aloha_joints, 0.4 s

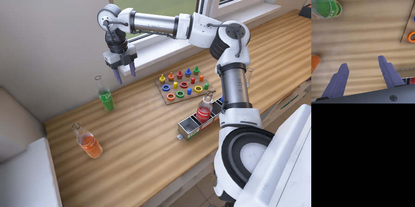R joints 56 113 -84 90 -63 99 -137, 741 -64 244, -8 2 -100, -10 -99 -1, 56. Torso joints 593. Base. Camera 288 197 661, 48 -44 -76, -71 -70 -4
[0.980, 1.973, -1.463, 1.577, -1.107, 1.720, -2.393, 0.51, 0.593, 0.000, 0.000, 0.000]

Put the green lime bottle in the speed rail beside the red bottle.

[0.663, 1.957, -1.578, 1.203, -1.157, 1.763, -2.468, 0.51, 0.593, 0.000, 0.000, 0.000]
